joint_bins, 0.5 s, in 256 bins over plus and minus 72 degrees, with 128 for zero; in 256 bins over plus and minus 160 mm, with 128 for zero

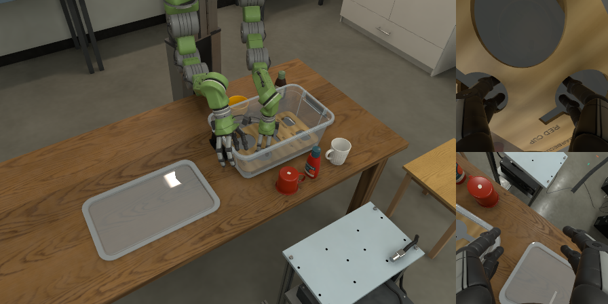R joints 25 7 81 36 49 -119 83, 619 -415 990, 47 -7 -88, 37 -89 26, 102, tips 19 -59 146, 18 59 147, -18 59 146, -18 -60 146. L joints -37 26 37 36 43 -124 23, 519 -131 779, -1 0 -100, -54 84 1, 98, tips 18 57 146, 18 -57 146, -18 -56 146, -18 57 146. Torso joints 625. Base. Camera 1259 -1037 1939, -51 47 -72, 68 73 0

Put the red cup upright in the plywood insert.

106 158 106 105 121 134 142 207 128 128 128 128 128 128 128 128 128 128 128 128 129 120 142 132 135 120 135 191 128 128 128 128 128 128 128 128 128 128 128 128 128 128 128 128
